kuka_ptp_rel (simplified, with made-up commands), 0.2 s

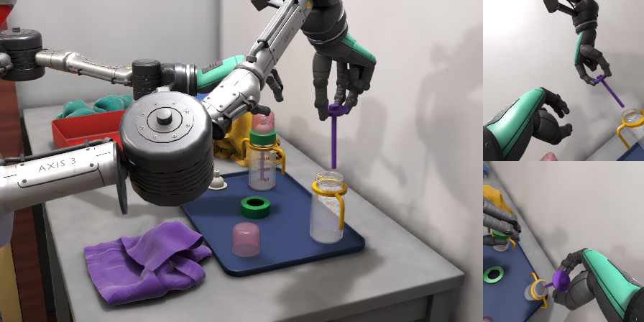R joints 111 13 -62 54 69 -80 12, 712 -37 237, -1 1 -100, 90 44 -1, 37, tips 15 20 124, 24 72 125, 7 72 125, -10 41 57, -21 41 52. L joints 107 58 -92 117 1 -41 90, 668 108 211, 75 -24 -62, -59 18 -78, 18, tips 15 -30 124, 23 -64 125, 6 -63 125, -10 -40 66, -21 -39 60. Torso joints 132. Base. Camera 217 -855 530, 35 86 -38, 93 -38 1

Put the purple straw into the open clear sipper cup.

R: PTP_REL {A1 0.04, A2 -0.08, A3 0.03, A4 -0.23, A5 0.01, A6 0.02, A7 -0.15}
R: GRIP(22.1)
L: GRIP(18.7)
